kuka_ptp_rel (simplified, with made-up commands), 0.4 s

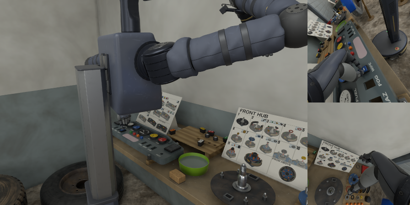R joints 109 47 -74 115 80 -97 66, 490 -165 1438, 0 0 -100, 100 0 0, 96, tips 15 -12 123, 21 106 124, 4 106 125, -13 107 122, -28 104 102. L joints -66 71 15 74 -40 59 43, 145 560 936, 0 0 -100, -27 96 0, 0, tips 15 -36 124, 17 -53 124, 6 -44 64, -10 -42 57, -22 -41 52. Torso joints 933. Base. Camera -215 -794 1492, 39 88 -27, 91 -41 -3

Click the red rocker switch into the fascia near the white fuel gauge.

R: PTP_REL {A1 0.13, A2 -0.59, A3 -0.10, A4 -0.62, A5 -0.03, A6 -0.12, A7 -0.08}
L: PTP_REL {A1 1.29, A2 -9.65, A3 15.71, A4 10.95, A5 -16.64, A6 2.82, A7 22.19}
L: GRIP(18.8)
L: SET_thumb({thumb_x -1.7, thumb_y 11.4, thumb_z 0.8})
L: SET_index({index_x -1.7, index_y -12.5, index_z 0.9})
L: SET_middle({middle_x 0.1, middle_y -1.2, middle_z 5.8})
L: SET_ring({ring_x 0.1, ring_y 1.3, ring_z 5.6})
L: SET_little({little_x 0.4, little_y 1.9, little_z 4.6})
SET_torso({t1 -1.7})
